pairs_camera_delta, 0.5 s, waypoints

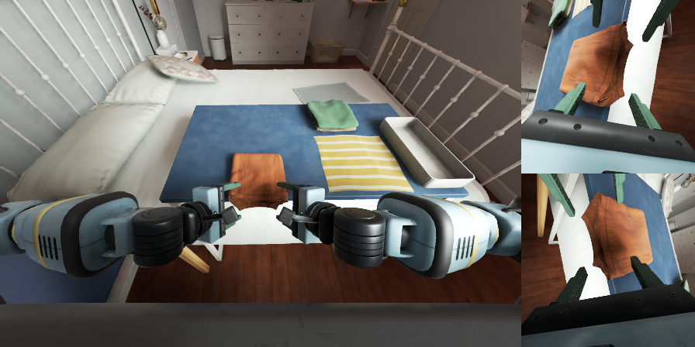R 56 73 455, -46 -11 88, 0 -99 -12, 78. L -66 74 458, 45 -11 89, 1 99 11, 78. Base. Head 0 52. Camera 1232, 0 -62 -78

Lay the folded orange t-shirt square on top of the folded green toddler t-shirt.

R: position x=-8 y=+3 z=+2 rotation rx=-0.1 ry=-1.7 rz=-0.2 | L: position x=+7 y=+3 z=+1 rotation rx=+0.0 ry=+1.5 rz=+0.2 | base forward=+0 left=+0 turn_left=+0.0
